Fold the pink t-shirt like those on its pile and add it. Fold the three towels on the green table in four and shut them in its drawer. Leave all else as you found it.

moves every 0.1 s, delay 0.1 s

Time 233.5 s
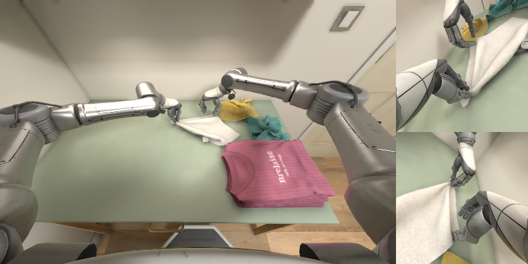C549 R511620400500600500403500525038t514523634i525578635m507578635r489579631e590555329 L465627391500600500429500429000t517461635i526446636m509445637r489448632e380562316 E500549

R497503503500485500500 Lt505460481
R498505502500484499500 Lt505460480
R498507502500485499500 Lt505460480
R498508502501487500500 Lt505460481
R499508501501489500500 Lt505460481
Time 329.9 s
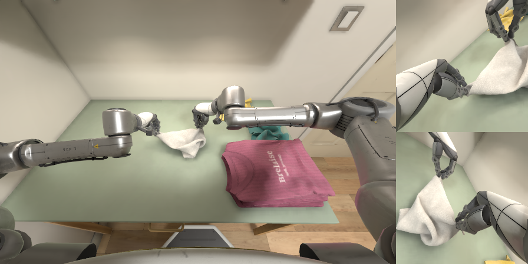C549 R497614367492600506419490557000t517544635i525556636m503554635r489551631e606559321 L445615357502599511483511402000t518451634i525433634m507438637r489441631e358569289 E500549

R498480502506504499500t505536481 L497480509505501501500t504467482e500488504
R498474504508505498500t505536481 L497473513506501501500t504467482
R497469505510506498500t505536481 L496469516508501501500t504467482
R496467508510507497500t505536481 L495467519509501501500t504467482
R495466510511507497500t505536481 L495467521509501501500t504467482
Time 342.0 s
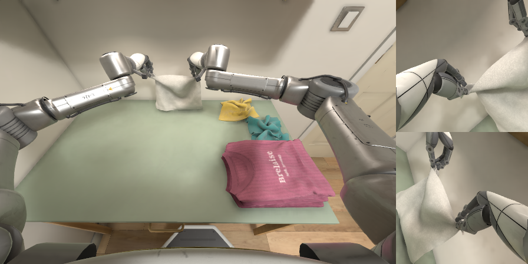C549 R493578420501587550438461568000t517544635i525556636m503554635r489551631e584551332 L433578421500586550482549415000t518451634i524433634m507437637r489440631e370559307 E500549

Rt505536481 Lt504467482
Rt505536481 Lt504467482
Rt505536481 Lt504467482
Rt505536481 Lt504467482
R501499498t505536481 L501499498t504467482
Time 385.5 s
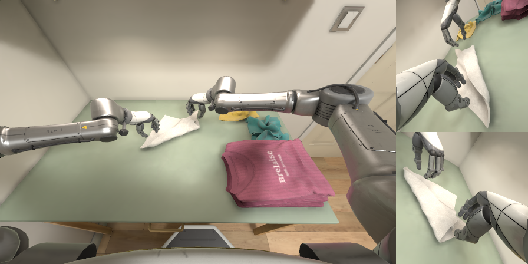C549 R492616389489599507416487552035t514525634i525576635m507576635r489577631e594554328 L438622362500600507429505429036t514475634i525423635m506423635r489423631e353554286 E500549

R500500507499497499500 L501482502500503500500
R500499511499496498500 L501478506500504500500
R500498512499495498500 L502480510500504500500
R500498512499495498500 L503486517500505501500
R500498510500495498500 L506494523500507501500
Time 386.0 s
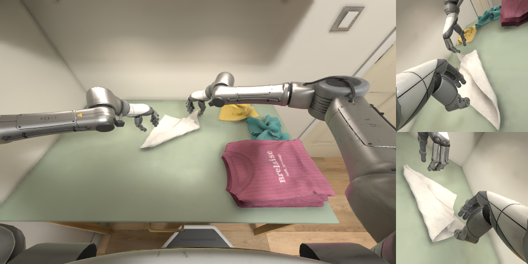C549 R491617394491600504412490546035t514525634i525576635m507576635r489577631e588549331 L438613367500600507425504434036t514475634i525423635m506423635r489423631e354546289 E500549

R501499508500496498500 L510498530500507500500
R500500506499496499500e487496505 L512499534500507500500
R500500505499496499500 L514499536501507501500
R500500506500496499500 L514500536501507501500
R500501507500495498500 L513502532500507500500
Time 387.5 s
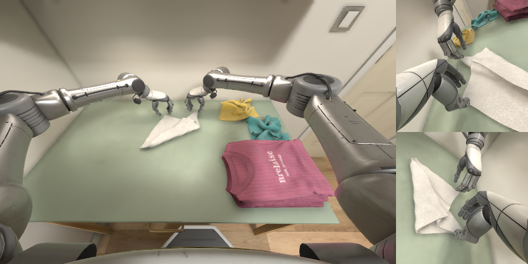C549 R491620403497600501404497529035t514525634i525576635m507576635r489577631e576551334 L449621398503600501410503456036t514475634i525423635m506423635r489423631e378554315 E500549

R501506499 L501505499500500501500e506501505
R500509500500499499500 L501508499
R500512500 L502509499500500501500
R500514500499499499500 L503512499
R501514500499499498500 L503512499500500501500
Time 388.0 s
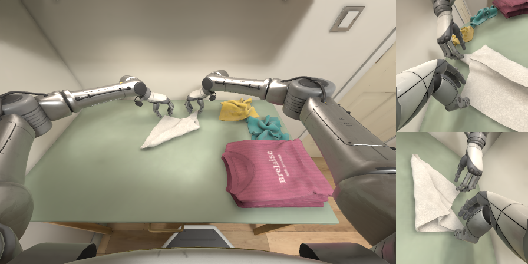C549 R491625403499600500404499528035t514525634i525576635m507576635r489577631e573554334 L449626398502600501410502456036t514475634i525423635m506423635r489423631e379556316 E500549

R501513499 L503511499499500502500
R501512499500499499500 L502509499
R501509499 L502507499
R500505499501499499500 L501505499
R501502499m500501500e494501501
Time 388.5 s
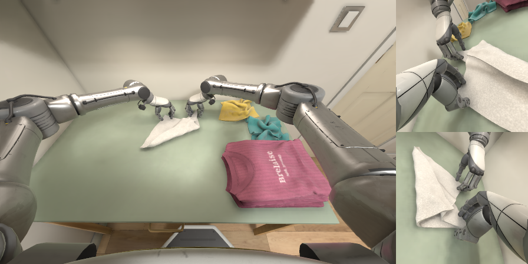C549 R491631404500600500404500526034t514525634i525576635m507575635r489577631e570558334 L450631398500600500410500456036t514475634i525423635m506423635r489423631e381558317 E500549

R501502499500500500500e494500501
Ri501501501m500502501
Ri501502501 Li500500501
Rt500501501i500501501m500500501r500498500 Lt500499500m500502500r500502500
Rt501504500i500497500m500496500r500495500 Lt501496500i500504500m500505500r500505500
Rt501504500i500495500m500495500r500495500 L501501499i500506500
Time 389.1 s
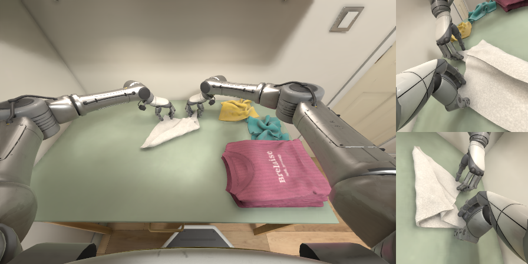C549 R491631404500600500404500526034t514525634i525575635m507576635r489576631e570557335 L450631398500600500410500456035t514475634i525424636m506424635r489424631e381558317 E500549

Rt501505500i500495500m500495500r500495500 Lt501496500i500506500m500505500r500505500
Ri500495500m500495500r500495500 Lt501496500i500506500m500505500r500505500
Rt501503500i500494500m500495500r500495500 Lt501496500i500507499m500505500r500505500
Rt501504500i500493500m500495500r500495500 Lt501496500i500508499m500505500r500505500
Ri500493499m500494499r500495500 Lt501496500i500507499m500506499r500505500
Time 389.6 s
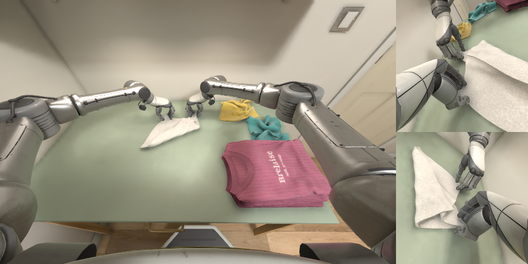C549 R490631404500600500404500526023t515531634i525571636m507569636r489568631e570557335 L450631398501600500410501456023t515470634i525431636m506431636r489432631e381558317 E500549

Rt501504500i500498499m500494499r500495500 Lt501496500i500506500m500506500r500505500
Rt501504500m500494500r500495500 Lt501495500i499505500m500505500r500505500
Rm500495500r500495500 Lt501495500i499506500m500505500r500505500
Rt501504500m500494500r500495500 Lt501495500i499507500m500506500r500505500
Rt501504500m500493499r500494500 Lt501495500i500507499m500506500r500505500
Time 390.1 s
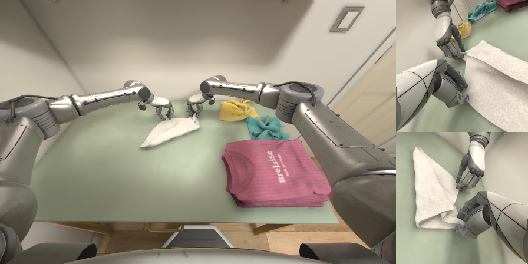C549 R490631404500600500403500526014t516537634i525569635m507564636r489561632e570557335 L450631398501600500410501456013t516466634i525437636m506437636r489439631e381558317 E500549

Rm500498499r500494500 Lt501495500i500509499m500506500r500505500
Rt501504500r500494500 Lt501494500i500509499m500506500r500505500
Rt501504500 Lt501494499i500507498m500506499r500505500
Rt501504500 Lt501493499m500505499
Rt501505500 Lt501496499i499501500m500502499
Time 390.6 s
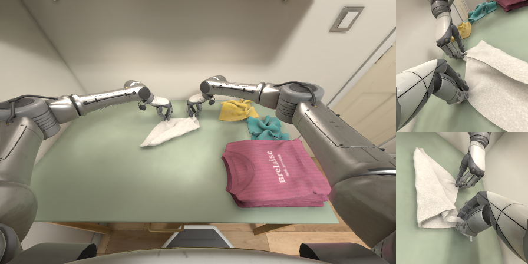C549 R490631404500600500403500526008t517542634i525568635m507563636r489552632e570557335 L450631398501600500410501456000t517461635i526446635m506446636r489447632e381558317 E500549

Rt501505500 Lt502484494i497508497m500505497
Rt501505500 L500501499t503471488i495515494m499509495
Rt501506499 Lt505464482i494520490m499511494
Rt501509497i499496499m499496499r500508500 Lt503470484
Rt502522491i499489497m499492497 Lt503471485i497521490
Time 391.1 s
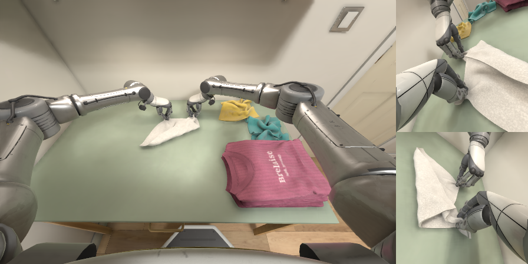C549 R491631404500600500403500526005t518545635i525569635m507563636r489552632e570557335 L450631398500600500410500456000t518451632i524446636m506453632r489448631e381558317 E500549

Rt504532483i498482494m499489495 Lt503473486i494520490
Rt504533482i498481493m499488495r500502500 Lt503473485
Rt504532482 Lt503473486
Rt504531483 Lt503473486
Rt504531483m500489495 Lt503473486
Rt504531483 Lt503473486
Rt504531483 Lt503473485
Rt504531483 Lt503473485
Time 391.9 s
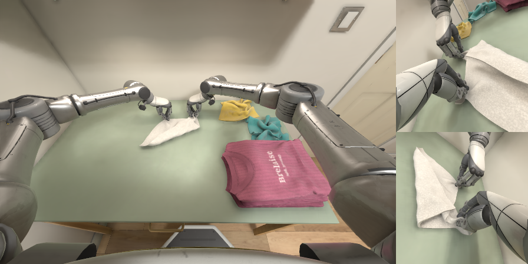C549 R491631404500600500404500526000t518550633i525567635m506562635r489559632e570557335 L450631398500600500410500456000t519450632i526445636m506454632r489448631e381558317 E500549

Rt504531483 Lt503473485
Rt504531483 Lt503473485
Rt504531483 Lt503473485
Rt504531483 Lt503473485
Rt504531483 Lt503473485
Rt504531483 Lt503473485
Rt504531483 Lt503473485
Rt504531483 Lt503473485
Rt504531483 Lt503473485
Rt504531483 Lt503473485
Rt504531483 Lt503473485
Rt504531483 Lt503473485
Rt504531483 Lt503473485
Rt504531483 Lt503473485
Rt504531483 Lt503473485
Rt504531483 Lt503473485
R502501498t504531483 L501500499t503473485
R502498498500500500500t504531483 L501497499t503473485
R502493498500501501500t504531483 L501492498501498499500t503473485
R503487497501503502500t504531483 L500486498502497498500t503473485i493522489
R502482495502506502500t504531483 L499481497503496498500t503474486
R503479494504509501500t504531483 L496479497504494499500t503474486i493522490
R503478493505511500500t504531483 L495479497504492500500t503474486e489487493
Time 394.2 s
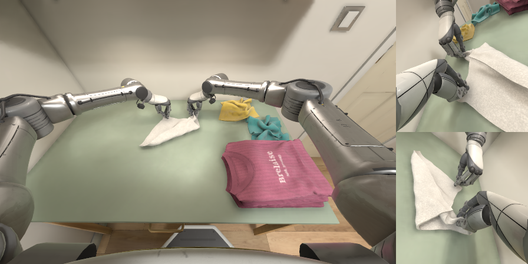C549 R491627403498600501405498531000t518550633i526567635m506562636r489559632e574554334 L450626398502600502412503453000t519449632i527445636m506455631r489448631e378556315 E500549

R505478491505512500500t504531483 L493479498505491500500t503474486e489487493
R506480489505513500500t504531483 L492479498505492501500t500496499i496507497m500494503r500496500
R506482489504512500500t504531483 L492481498504492500500t500497499i497506497
R506485489504510500500t504531483e513495496 L492485498504493500500t500492497i496509496m500495502r500497500
R505489491503508500500t504531483 L493489498503495500500t502482492i496516493m500499500
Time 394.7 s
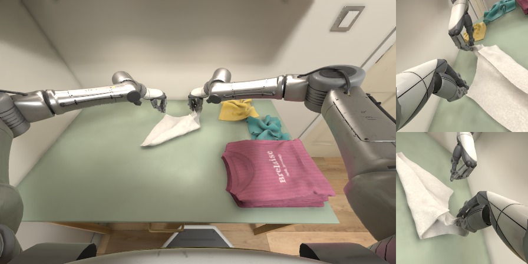C549 R494615399500599511415494552000t518550633i526567635m506562636r489559632e587544332 L445615398501599511421508439000t519450632i526443636m506452632r489445631e370549309 E500549

R504492493502505501500t504531483 L495492498502497501500t503484492i496515494
R503496496t504531483 L497496499t501493496i497510496m500497501
R502498498501501500500t504531483 Lt500503500i498505499m500495503
Rt504531483 L501499499t499505501i499504499m500494503
R500499499500500500500t504531483 Lt499505501
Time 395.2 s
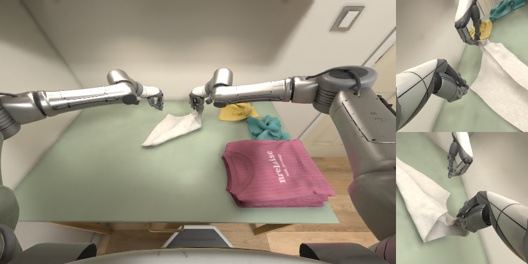C549 R495612397501599514418492557000t519550633i526567635m506562636r489559632e589544331 L443613398500599514423508437000t519450632i526442637m506452632r489445631e369548308 E500549

Rt504531483 Li499503499
Rt504531483 Lt500502500
Rt504531483
Rt504531483 Li501497501
Rt504531483 L502499499500501499500t499506500i502491502m501493501r500494501
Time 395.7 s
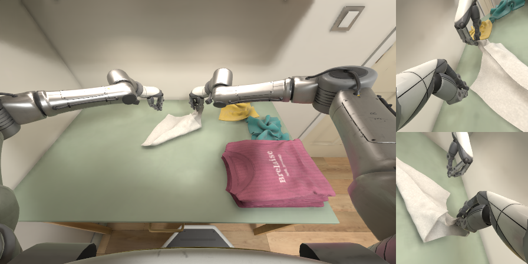C549 R495612397501599514418493557000t519550633i526567635m506562636r489559632e589544331 L443612398500599514423508437000t518455633i526445636m506446635r489445631e369548308 E500549

Rt504531483 L504499499500503499500t497517501i501482502m501484502r500488500
Rt504531483 L505501499499505500500t496524501i500478501m500481501r500478500
Rt504531483 L506502499498506500500i500481500m500481500r500482500
Rt504531483 L507503500497507499500i499485499m500488499r500487500
Rt504531483 L508504500497508499500i499496498
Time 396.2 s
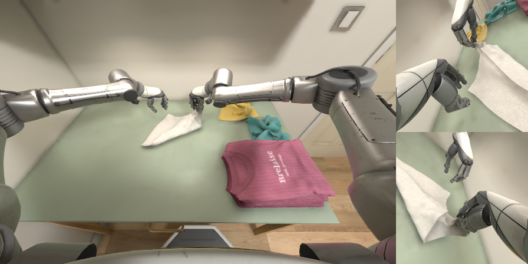C549 R495612397501599514418493557000t519550633i526567635m506562636r489559632e589544331 L445614398502599511418508444042t514479634i526420638m506423636r489422632e371548310 E500549

Rt504531483 L508506500497508499500t500501500
Rt504531483 L508508500497508499500t500499500
Rt504531483 L508509500498508499500e514505512
Rt504531483 L509509500498508499500i499501500e515508512
Rt504531483 L509509501498508500500t500499501e516510512
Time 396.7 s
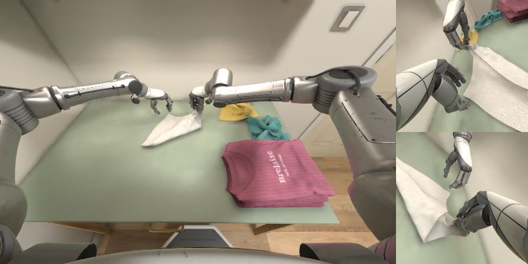C549 R495612397501599514418493557000t519550633i526567635m506562636r489559632e589544331 L449618398505600506411507455043t514479634i525420636m507421635r489420632e375550313 E500549

Rt504531483 L509511500497508500500
Rt504531483 L508511501498508500500
R501499499t504531483 L507511501499507501500
Rt504531483 L506509500500505501500
Rt504531483 L505506500500503501500
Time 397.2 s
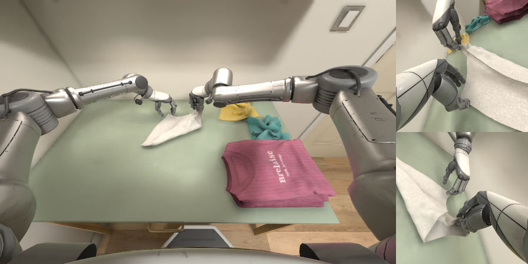C549 R495612397501599514418493557000t519550633i526567635m506562636r489559632e589544330 L453624399505600502406506468042t514478634i524421636m507421635r489420632e382555318 E500549

Rt504531483
Rt504531483 L501500499
Rt504531483
Rt504531483
Rt504531483
Rt504531483 L501501499
Rt504531483 L501503499
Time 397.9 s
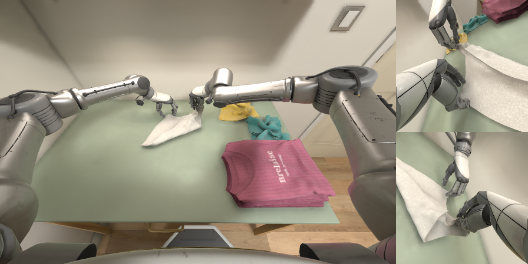C549 R495612397501599514418493557000t519550633i526567635m506562636r489559632e589544331 L453626399505600502405505469042t514478634i524421636m507421635r489420632e383556319 E500549

Rt504531483 L501507499500500501500
Rt504531483 L501508499
Rt504531483 L501509499500500501500
Rt504531483 L500508499500500501500
Rt504531483 L500506499
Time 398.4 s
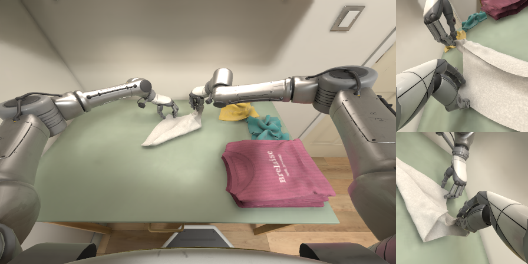C549 R495612397501599514418493557000t519550633i526567635m506562636r489559632e589544331 L454630399504600501405504469041t514478634i524421636m507421635r489420632e385559319 E500549

Rt504531483 L501504499500500501500
Rt504531483
Rt504531483
Rt504531483 Lt500500499i501500499
Rt504531483
Rt504531483 Lt500498500i500503500m500501500r500503500
Rt504531483 Lt501496500i500504500m500505500r500506500
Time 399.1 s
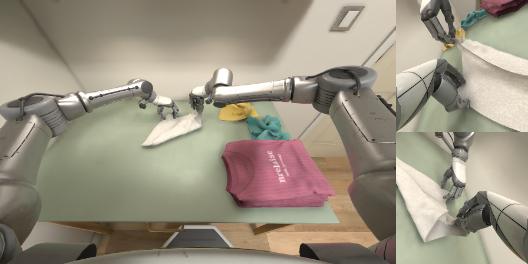C549 R495612397501599514418493557000t519550633i526567635m506562636r489559632e589544331 L454631399502600501405503469041t514478634i525421635m507421635r489420632e385559320 E500549

Rt504531483
Rt504531483 Lt501495500i500505500m500505500r500506500
Rt504531483 Li500505500m500505500r500506500
Rt504531483 Lm500505500r500506500
Rt504531483 Lt501495500i500506500m500505500r500506500
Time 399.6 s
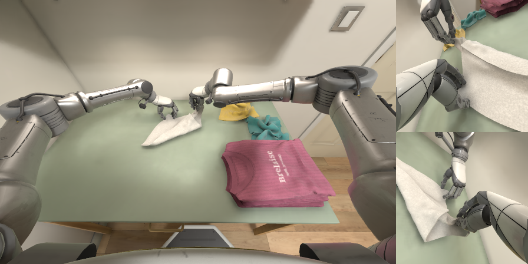C549 R495612397501599514418493557000t519550633i526567635m506562636r489559632e589544331 L454631399502600501405503469034t514477634i525426636m507427635r489429632e385559320 E500549

Rt504531483 Lt501494500i500505500m500505500r500506500
Rt504531483 Li500506500m500505500r500506500
Rt504531483 Lt500498500i500506500m500505500r500506500
Rt504531483 Li500506500m500505500r500506499
Rt504531483 Li499507500m500506500r500506499
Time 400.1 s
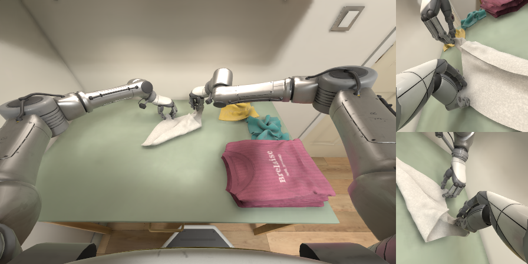C549 R495612397501599514418493557000t519550633i526567635m506562636r489559632e589544331 L454631400502600501405503469027t514475635i525432636m507433636r489438632e385559320 E500549

Rt504531483 Li499508499m500506499r500506500
Rt504531483 Li500508499m500506499
Rt504531483 Li500508499m500506499r500505500
Rt504531483 Li500506499m500505500
Rt504531483 Li499506499m500504500r500503500
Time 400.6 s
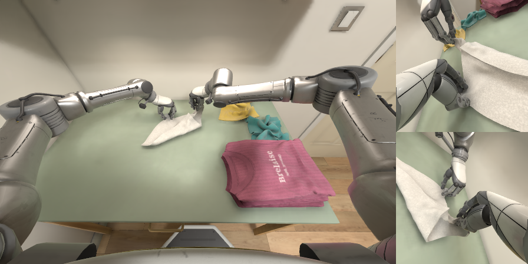C549 R495612397501599514418493557000t519550633i526567635m506562636r489559632e589544331 L454631400502600501405503469018t514476635i525442636m507442635r489447632e385559320 E500549

Rt504531483 Li500506499m500505500
Rt504531483 Lm500505500
Rt504531483 Lt502486498i499503499m500502499
Rt504531483 L500502498t503472493i497509496m499504497
Rt504531483 Lt505460486i495516492m499507495
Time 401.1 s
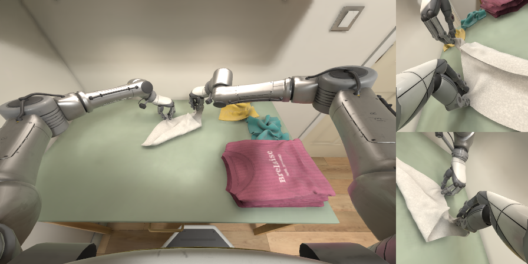C549 R495612397501599514418493557000t519550633i526567635m506562636r489559632e589544331 L454631400502600501405503469008t515472634i525448635m507448635r489449632e385559320 E500549

Rt504531483 Lt504466486i496517492m499509496
Rt504531483 Lt504468486
Rt504531483 Lt504468486i495518491m499509496
Rt504531483 Lt504469486i495520490m499510495
Rt504531483 Lt502475489
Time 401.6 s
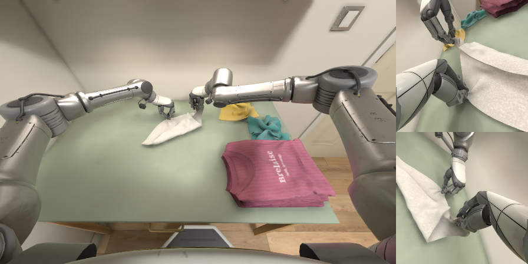C549 R495612397501599514418493557000t519550633i526567635m506562636r489559632e589544331 L453631399503600501405503469000t518455631i524450634m505453633r489449632e385559320 E500549

Rt504531483 Lt502475488
Rt504531483 Lt502474488
Rt504531483 Lt503474487m499505497
Rt504531483 Lt503474487
Rt504531483 Lt503474487
Rt504531483 Lt502475487
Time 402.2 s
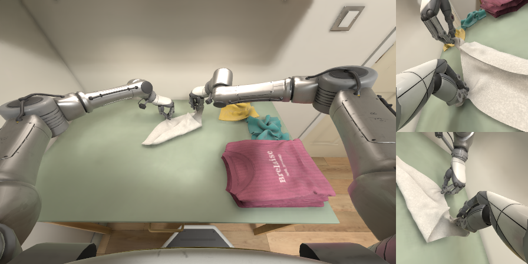C549 R495612397501599514418493557000t519550633i526567635m506562636r489559632e589544331 L453631399503600501405503469000t518455631i525449635m505457631r489449632e385559320 E500549

Rt504531483 Lt502475488
Rt504531483 Lt502475488i494519490
Rt504531483 Lt502475488
Rt504531483 Lt502475488
Rt504531483 Lt502475488
Rt504531483 Lt502476488
Rt504531483 Lt502476488
Rt504531483 Lt502476488
Rt504531483 Lt502476488
Rt504531483 Lt502476488
Rt504531483 Lt502476488
Rt504531483 Lt502476488
Rt504531483 Lt502476488
Rt504531483 L501497498500498499500t502476488
Rt504531483 L501491498500496499500t502476488
Rt504531483 L499485497501494499500t502476488
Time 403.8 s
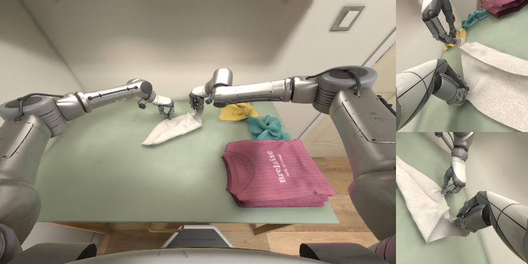C549 R495612397501599514418493557000t519550633i526567635m506562636r489559632e589544331 L453630399503600501406503467000t518453631i525447635m505457631r489449632e385559319 E500549

Rt504531483 L497480497502493499500t502477488e490487495
Rt504531483 L494479497503490500500t502477488e487481493
Rt504531483 L492478497504488501500t502477488
Rt504531483 L490481496504488501500t502477488
Rt504531483 L490483496504490501500t502477488i495518491m500498500r500496500
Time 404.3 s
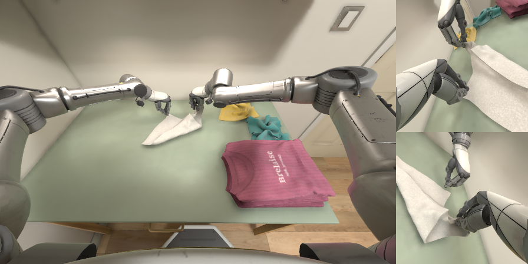C549 R495613397501599514418493557000t519550633i526567635m506562636r489559632e589544331 L450620398502600507413505450000t518452631i526447635m505457631r489449632e376549314 E500549

Rt504531483 L491488496503492501500t502477488
Rt504531483 L493492497502494501500t502477488i495518490
Rt504531483 L497496497t503485493i497515493m501498501
Rt504531483 L499498498t501494497i498510496m501496502
Rt504531483 Lt500503500i499505498m501494503
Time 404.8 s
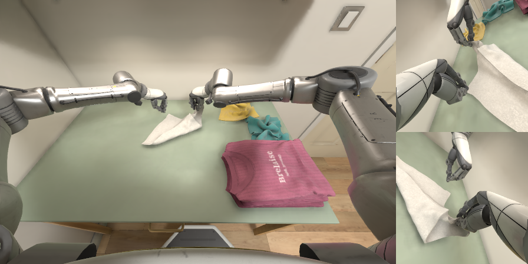C549 R495613397501599514418493557000t519550633i526567635m506562636r489559632e589544331 L447616398500599510418506443000t518452631i525444636m506454631r489445632e372547311 E500549

Rt504531483 Lt498509502i500501500m500493504
Rt504531483 Lt498509502i501501500m500492504
Rt504531483 L501499499500501500500t498514502i501493501m500490503r500492501
Rt504531483 L502499499500502500500t496524502i503479502m501472504r500481501
Rt504531483 L503500499499503500500t496526501i502472501m500470502r500471500
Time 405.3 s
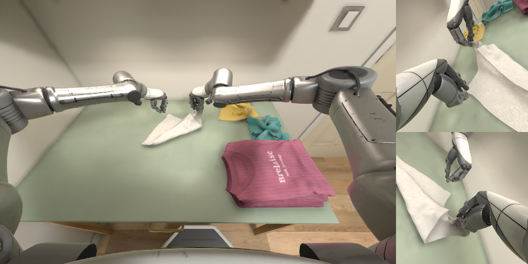C549 R495613397501599514418493557000t519550633i526567635m506562636r489559632e589544331 L447616398500599510417506444012t516467633i526438637m506441635r489437632e373547312 E500549

Rt504531483 L503500498499504499500i500476499m500478500r500479499
Rt504531483 L504501498499505499500i498486498m500485499r500489499
Rt504531483 L504502498498506499500m500493499r500494499
Rt504531483 L505503499498506499500
Rt504531483 L505504499498505499500t500500501
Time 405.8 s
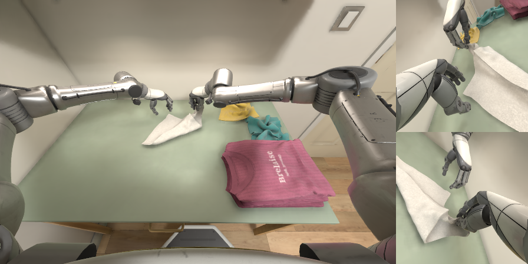C549 R495613397501599514418493557000t519550633i526567635m506562636r489559632e589544331 L448618397503600507412506452057t513487633i526413636m506413636r489414631e375548313 E500549

Rt504531483 L505504499498505499500
Rt504531483 L505505499498505499500t500498501i499501500
Rt504531483 L506506499499505499500
Rt504531483 L506505499499506499500t500499500
Rt504531483 L505506499499506499500
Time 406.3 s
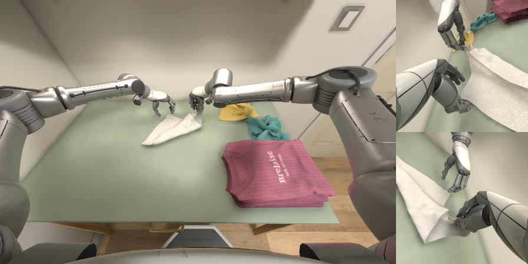C549 R495613397501599514418493557000t519550633i526567635m506562636r489559632e589544331 L451621397506600504408507461056t513485634i525413636m506413636r489413631e378552316 E500549

Rt504531483 L506507499499505500500
Rt504531483 L506508500499505501500
Rt504531483 L506508500499504501500e513504509
Rt504530483 L505507499500503501500e511504508
Rt504530483 L503504499500502501500
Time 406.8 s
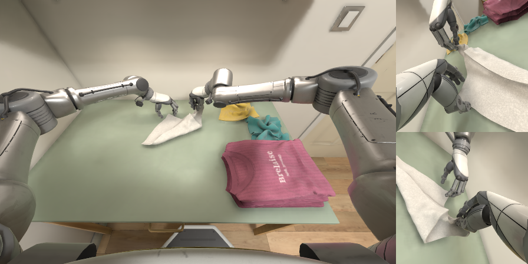C549 R495612397501599514418493557000t519550633i526567635m506562636r489559632e589544330 L453625397505600502406506468056t513485634i525413636m506413636r489413631e381554318 E500549

Rt504531483 L502502499
Rt504530483
Rt504530483
Rt504530483
Rt504530483
Rt504530483 L501500499
Rt504530483 L501503499
Rt504530483 L501506498500500501500
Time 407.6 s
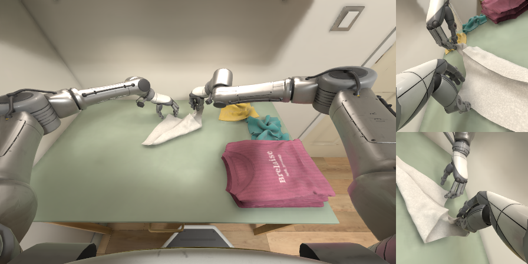C549 R495613397501599514418493557000t519550633i526567635m506562636r489559632e589544331 L454627397505600501405505469056t513485634i525413636m506413636r489413631e383555319 E500549

Rt504530483 L501508499
Rt504530483 L501508499500500501500
Rt504530483 L501508499500500501500
Rt504530483 L501505499
Rt504530483 L501504499500500501500
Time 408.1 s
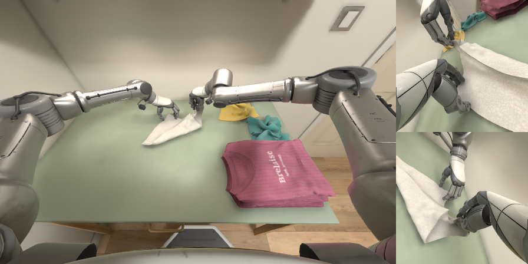C549 R495613397501599514418493557000t519550633i526567635m506562636r489559632e589544331 L454631397503600501405503469056t513485634i525414636m506413635r489413631e384557319 E500549

Rt504530483
Rt504530483 Li500499499
Rt504530483
Rt504530483 Lm501500500
Rt504530483 Lt500498500i500501500m500502500r500502500
Rt504530483 Lt501495500i500505500m500505500r500505500
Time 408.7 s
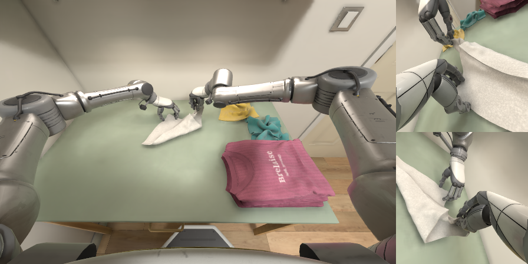C548 R495613398501599514418493557000t519550633i526567635m506562636r489559632e589544331 L454631398502600501405502469056t513486634i525414635m507414635r489413631e385557320 E500549

Rt504530483 Lt501492500i500509500m500509500r500508500
Rt504530483 Lt502488500i500511500m500511500r500510500
Rt504530483 Lt500500499i500511500m500511500r500511500
Rt504530483 Lt501486498i500505499m500503499r500505500
Rt504530483 Lt503471494i499512497m500505498r500503500
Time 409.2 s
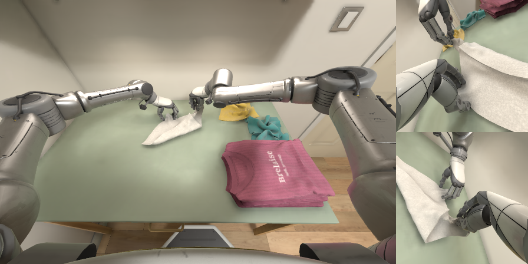C549 R495613398501599514418493557000t519550633i526567635m506562636r489559632e589544331 L454631398502600501405502469042t513484634i525425635m506426635r489426631e385557320 E500549

Rt504530483 Lt504460489i498517495m500508497r500501500
Rt504530483 Lt503467490i498516496m500509498r500503500
Rt504530483 L500501498t501481493i499513496m500509498r500506500
Rt504530483 Lt499490497i499510498m500507499r500507500
Rt504530483 Lt499494499i500508499m500505500r500507500
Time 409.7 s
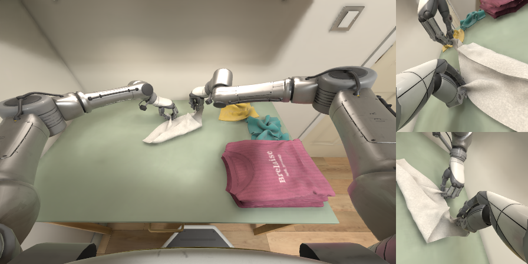C549 R495613397501599514418493557000t519550633i526567635m506562636r489559632e589544331 L454632398503600501405503469003t518454628i524436633m506433633r489431631e385558320 E500549

Rt504530483 Lt498500501i500506500r500505500
Rt504530483 Lt498502502i500504500m500503501r500504500
Rt504530483 Lt498504502i500503500r500504500
Rt504530483 Lt498505502i500502500
Rt504530483 Lt498505502i501501500m500502500r500503500
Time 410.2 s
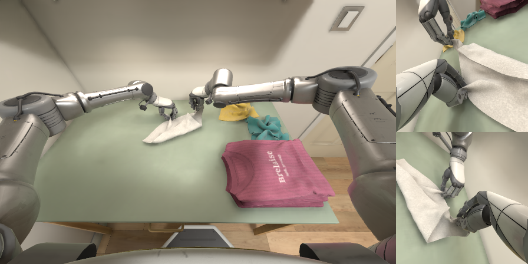C549 R495613397501599514418492557000t519550633i526567635m506562636r489559632e589544331 L455632398503600501405503469005t517458631i524437634m507436635r489438631e384558320 E500549

Rt504530483 Li501500500
Rt504530483 Lt499504501
Rt504530483 Lr500501500
Rt504530483 Lt499504501
Rt504530483 Lt499501500i500501500
Rt504530483 Lt500490497i499506498m500504499
Rt504530483 Lt502479492i498512496m499508497
Rt504530483 Lt503472487i497517493m499510496
Rt504530483 Lt502474488r500501500
